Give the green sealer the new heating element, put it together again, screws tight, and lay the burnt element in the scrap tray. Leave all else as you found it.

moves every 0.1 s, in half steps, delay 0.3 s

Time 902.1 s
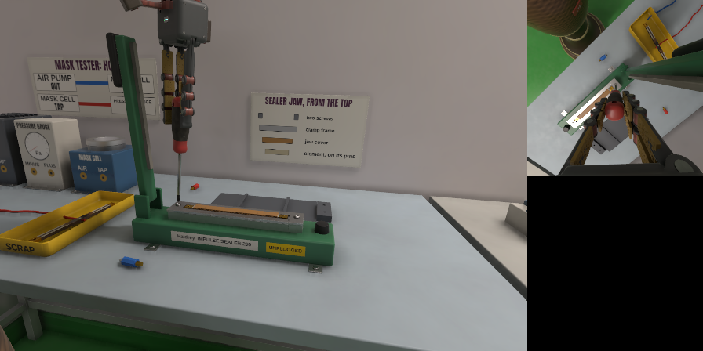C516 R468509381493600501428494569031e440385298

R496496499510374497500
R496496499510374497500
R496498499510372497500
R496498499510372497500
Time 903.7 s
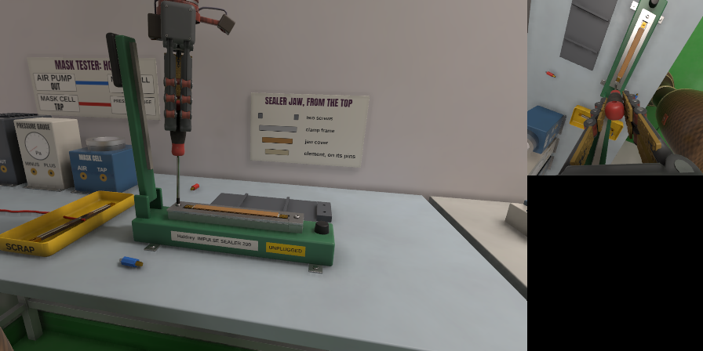C516 R466511382493600501517502402031e439386299

R503502497492622502500
R501502498494622502500
R501502496494622502500
R501502496494620502500
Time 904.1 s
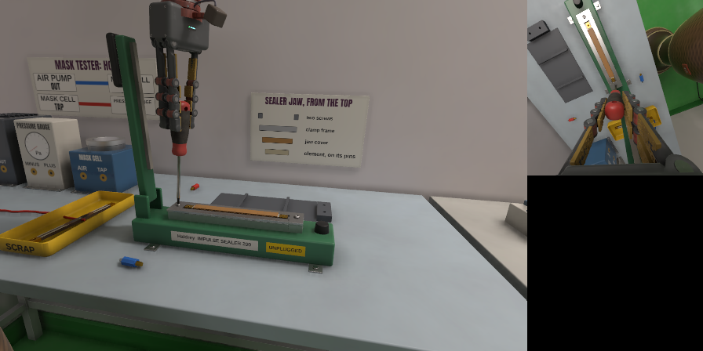C516 R467511382493600500438496421031e440386299

R501502496494620502500
R501502496494622502500
R501502496494622502500
R501502496494622502500
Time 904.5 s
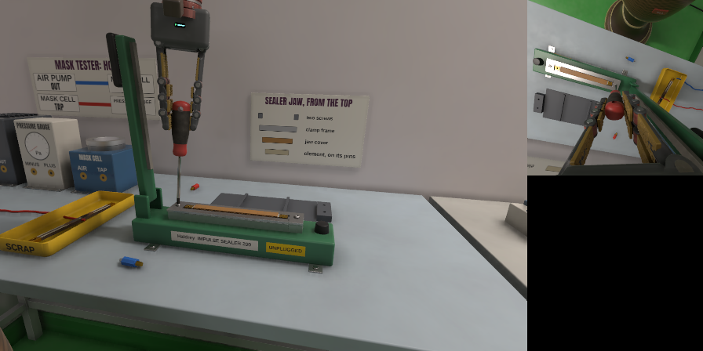C516 R468511382493600500400493494031e440386299

R499502496494622502500
R499502496494622502500
R497502497494622500500
R497502497494622500500
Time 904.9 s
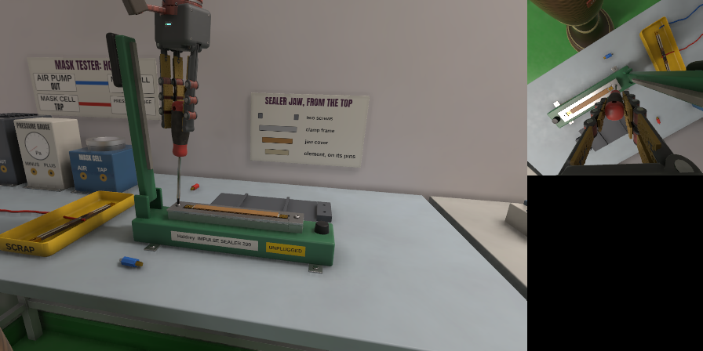C516 R468511381492600501429494570031e440385299

R498502499494620500500
R498502499494614502500
R499502498496574501500
R499502498499532498500
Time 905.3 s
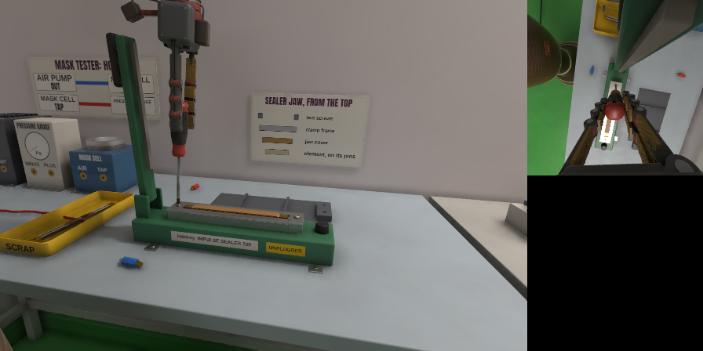C516 R467511381492600501506500600031e440385299

hold
hold
R499502498499538498500
R499502498498576499500
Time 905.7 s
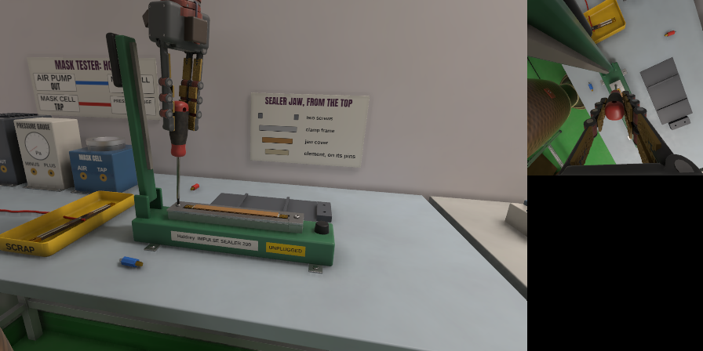C516 R467511381492600501556504583031e440385299

R498502499496596499500
R498502499496598499500
R498502501494598500500
R500502500494592502500
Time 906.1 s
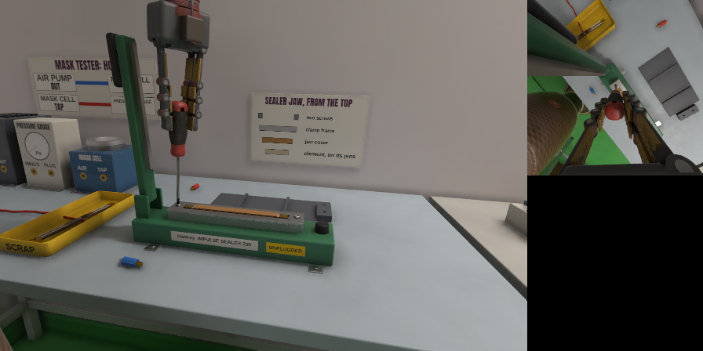C516 R467511381492600501574505567031e440385299

R499502498498562501500
hold
R499502496501510498500
hold
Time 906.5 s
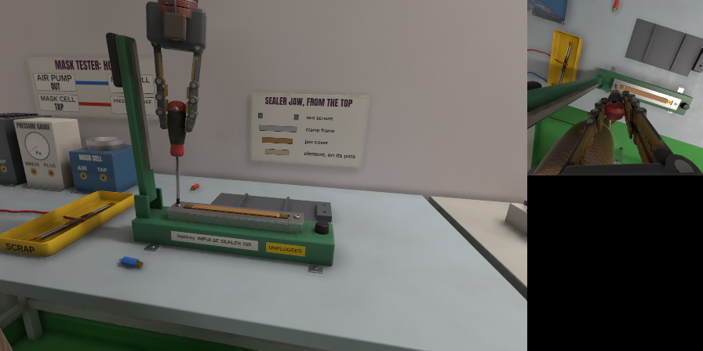C516 R466511381493600501599507508031e440385299

hold
R502502499498524501500
R502500499498540501500
R499500498498534501500
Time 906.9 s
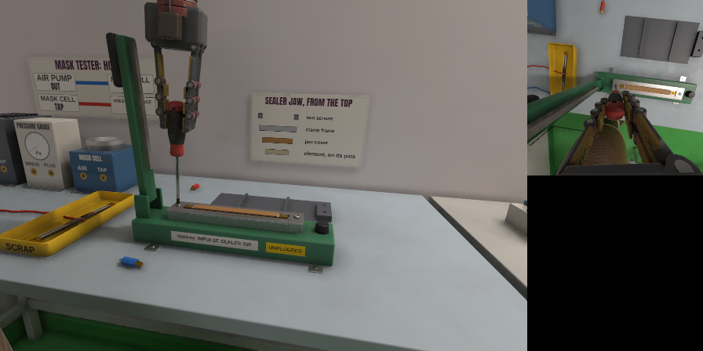C516 R466511381493600502600507498031e439384298

R499500498499518498500
hold
hold
R501498496502498499500
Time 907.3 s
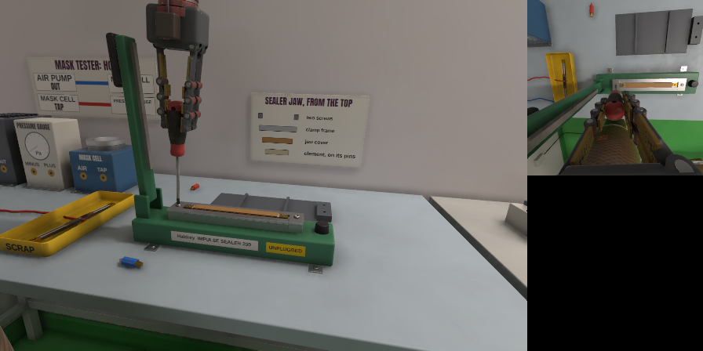C516 R466511381493600501598508482031e439384299

R501492496502490499500
R501482496502490499500
R499472498499494498500
R504468499
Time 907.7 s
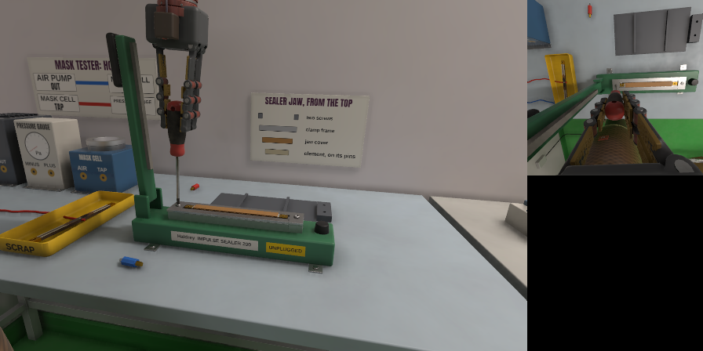C516 R466511381493600501598507482031e439384298

R515470500
R548470498504500499500
R579472497506500498500
R607480493511502497500
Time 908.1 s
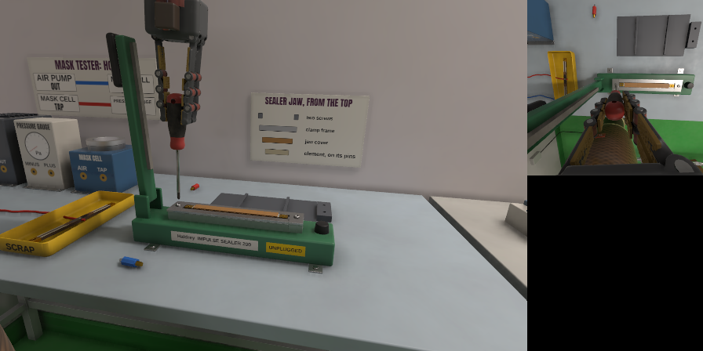C516 R467507381494600501599506487031e439383296

R616492490515502495500
R618504483517502495500
R618510482519502492500
R615516480519502492500
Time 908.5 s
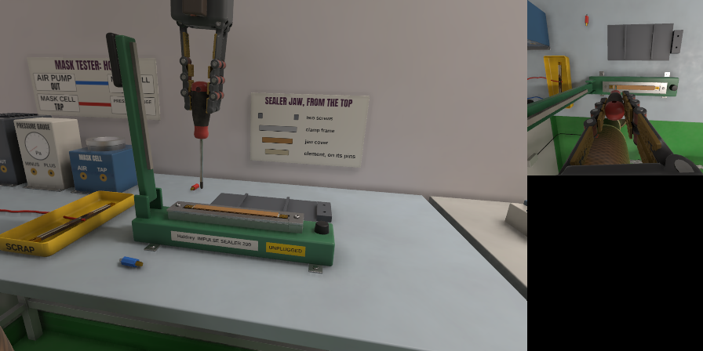C516 R481502381494600506599507487031e442383295

R615522480519502492500
R613528479517504493500
R612532477519504492500
R612536477519502492500
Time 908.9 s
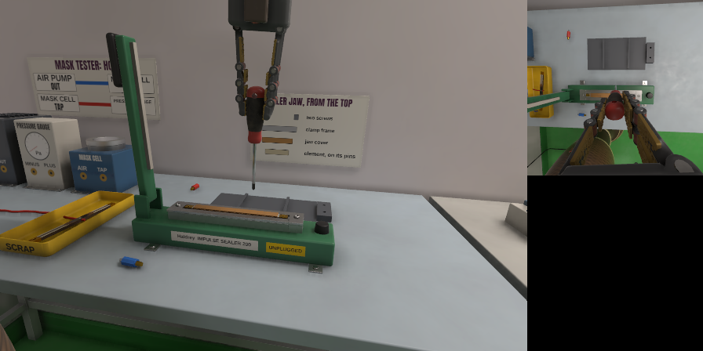C516 R505504378497598518599506486031e450385294

R611540473519502492500
R609544474519502492500
R607548474519504492500
R603550474519504492500
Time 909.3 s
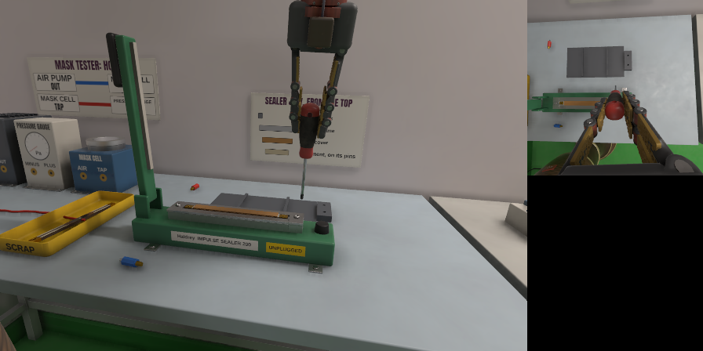C516 R528511374501595531599504485031e461389294

R596552473519504492500
R580546476517502493500
R561540480513502494500
R539528484511502495500
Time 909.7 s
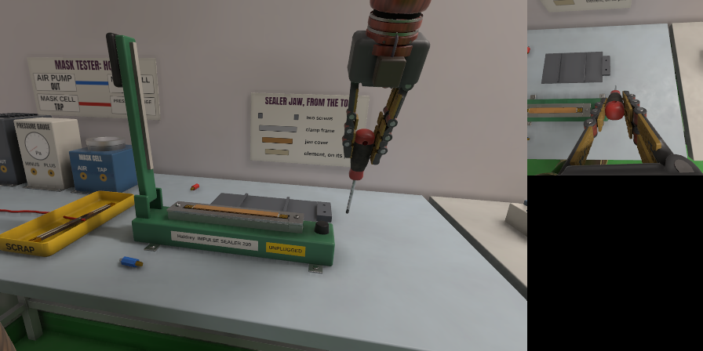C516 R550521369505590543599502484031e475397294

R523524487509502495500
R511520486
R505526482
R497534470502500499500
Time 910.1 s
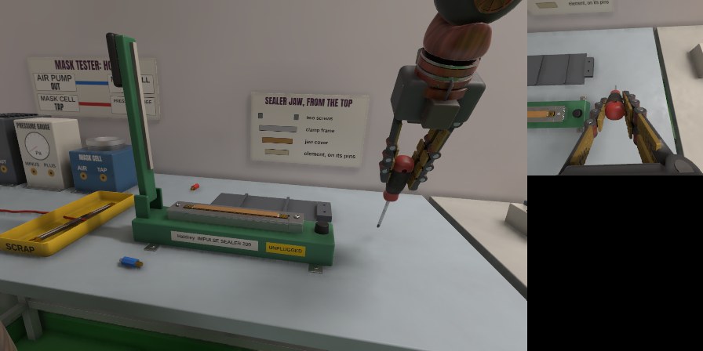C516 R564530366508585551599501483031e485405293

R493542456
R488556445
R485572444
R488574453
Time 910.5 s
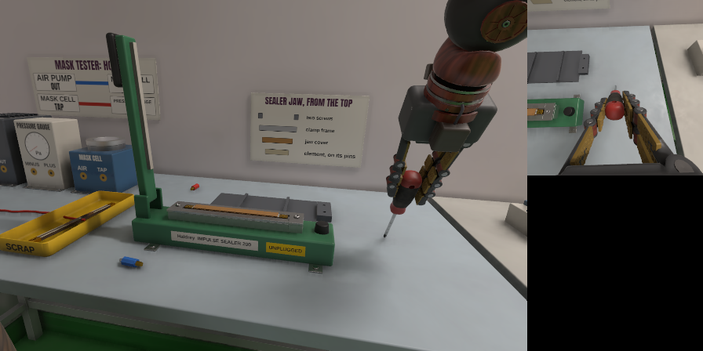C516 R566536362509584554599500483031e488409292

R492572459
R492568467
R493564475
R494550487
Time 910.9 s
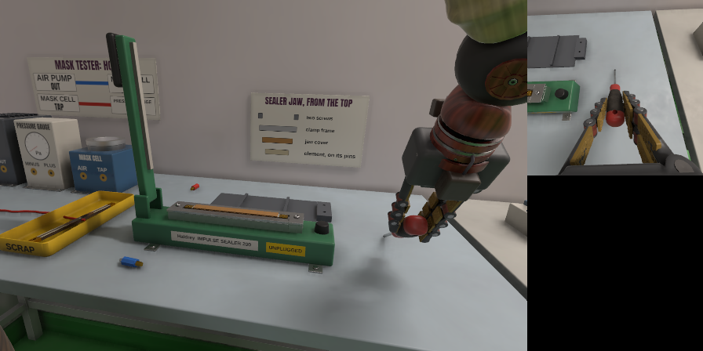C516 R564549352509583554599500483032e491414289

R496534493
R497516497
hold
hold
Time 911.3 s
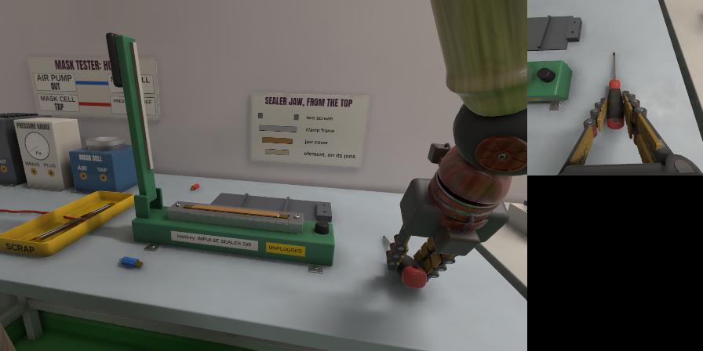C516 R564563348509583555599500483031e496422288

R499500496498500501514
hold
hold
hold
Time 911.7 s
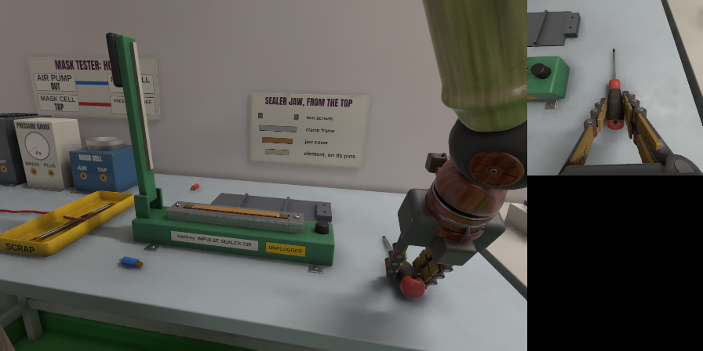C516 R563565347510583554599500483031e497424289

hold
R498498499
R497492497
R496480493
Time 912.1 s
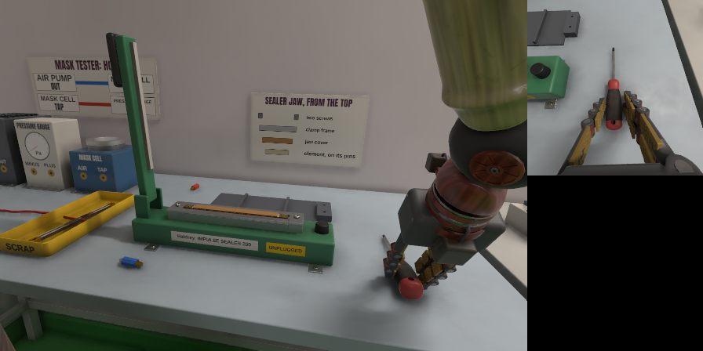C516 R564565347510584554599499483042e497424289

R496458487
R494436481
R493420477
R494410475
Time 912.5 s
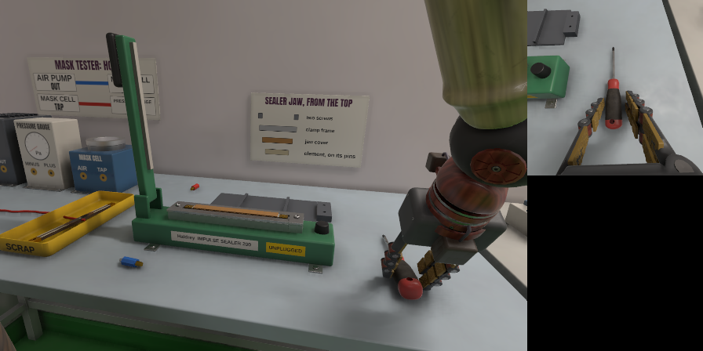C516 R563564347509584554599500483045e496423288

R494408473
R494414475
R496428478
R497448484
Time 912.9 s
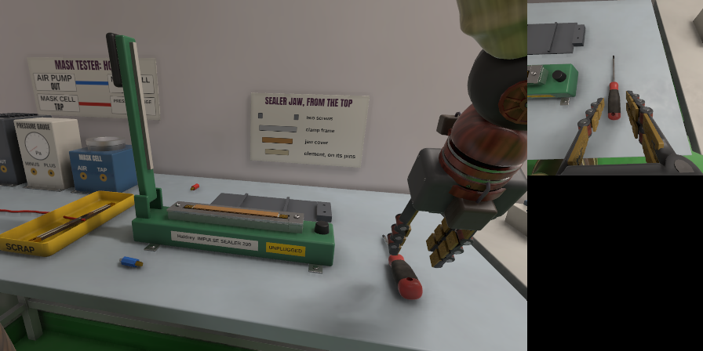C516 R563550343510584554599499483045e490412284

R497468490
hold
R499494498
hold
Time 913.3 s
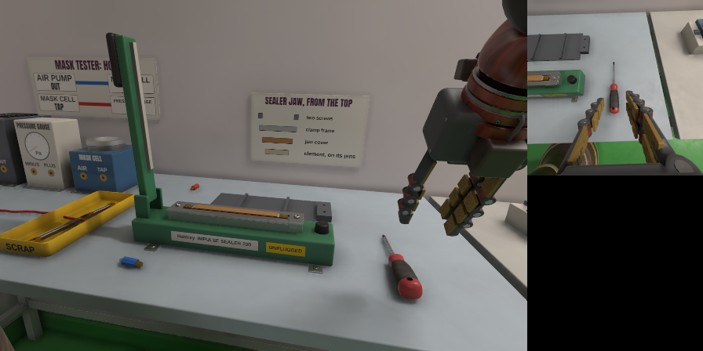C516 R562535338510584553599499483045e483404280

hold
hold
hold
hold
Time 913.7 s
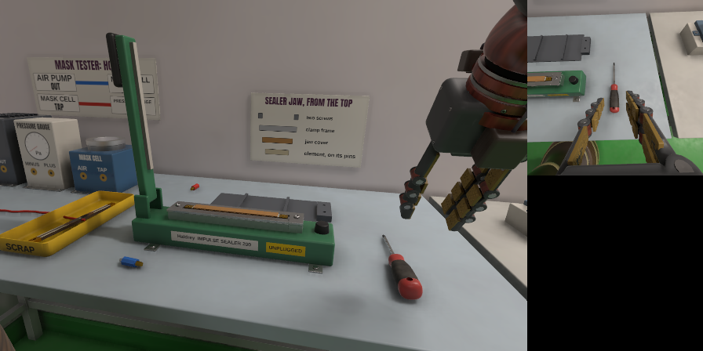C516 R562534338509584553599500483045e483403280

hold
hold
hold
hold
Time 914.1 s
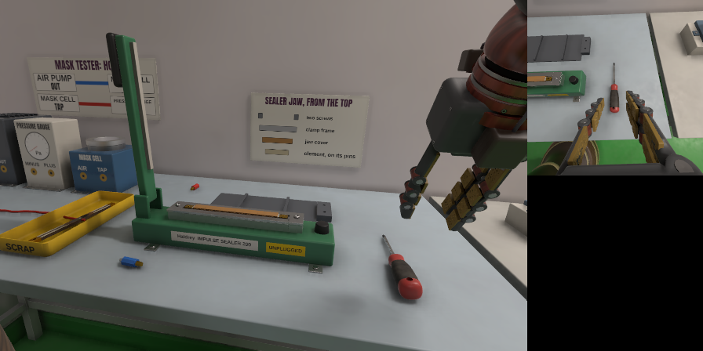C516 R562534338509584553599500483045e483403280

hold
hold
hold
hold
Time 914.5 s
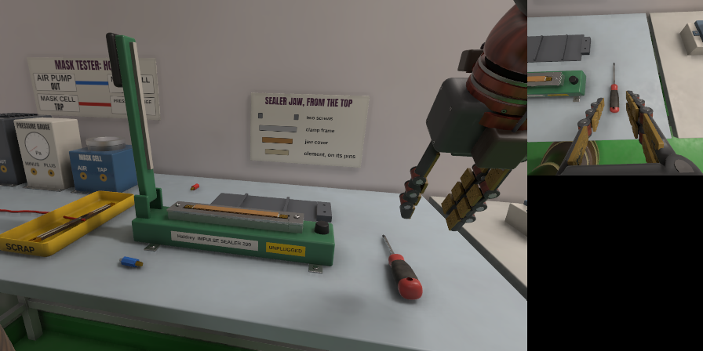C516 R562534338509584553599500483045e483403280

done
